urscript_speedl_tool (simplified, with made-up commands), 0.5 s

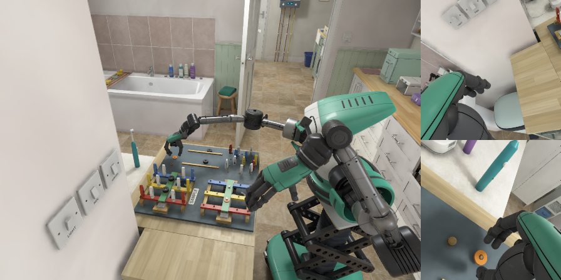R -185 783 1108, 0 100 0, -98 0 20, 34, tips 15 22 124, 23 72 125, 6 71 125, -10 40 66, -21 39 60. L 158 466 465, 0 100 0, 100 0 9, 96, tips 15 12 123, 21 -106 124, 4 -106 125, -13 -107 122, -28 -104 102. Base. Camera 831, 0 53 85, 100 -1 0

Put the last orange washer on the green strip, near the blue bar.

right: speedl(in_tool([0.001, 0.001, 0.034, 0.00, -0.01, -0.02]), a=5)
right: rq_move(187)
right: set_thumb([0.001, 0.012, 0.000])
right: set_index([0.000, -0.007, 0.000])
right: set_middle([0.000, -0.009, 0.000])
right: set_ring([0.000, 0.000, 0.000])
right: set_little([0.000, 0.000, 0.000])
left: speedl(in_tool([0.000, 0.000, 0.000, 0.00, 0.00, 0.00]), a=5)
left: rq_move(0)
left: set_thumb([0.000, 0.000, 0.000])
left: set_index([0.000, 0.000, 0.000])
left: set_middle([0.000, 0.000, 0.000])
left: set_ring([0.000, 0.000, 0.000])
left: set_little([0.000, 0.000, 0.000])
set_base([0.000, 0.000, 0.000])
